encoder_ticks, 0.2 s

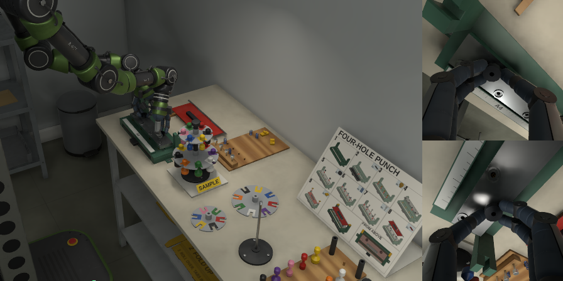R joints -20 27 47 -14 -107 -23, 531 -80 876, 5 5 -100, 73 68 7, 17, tips 0 -17 145, 12 17 146, -12 15 146. L joints -13 8 74 26 -56 130, 531 80 875, -4 6 -100, 60 -80 -8, 17, tips 0 19 145, 12 -16 147, -12 -15 146. Torso joints 812. Base. Camera -206 -1577 2038, 44 68 -58, 85 -53 2
1820,2352,2586,1890,827,1789,17,0,-17,145,12,17,146,-12,15,146,1897,2145,2886,2349,1410,3529,17,0,19,145,12,-16,147,-12,-15,146,812,0,0,2048

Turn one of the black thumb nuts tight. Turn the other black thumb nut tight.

1861,2364,2566,2116,809,2160,2,0,-5,141,12,10,144,-12,10,144,1924,2202,2810,2467,1192,3114,2,0,11,143,12,-9,144,-12,-10,145,812,0,0,2048
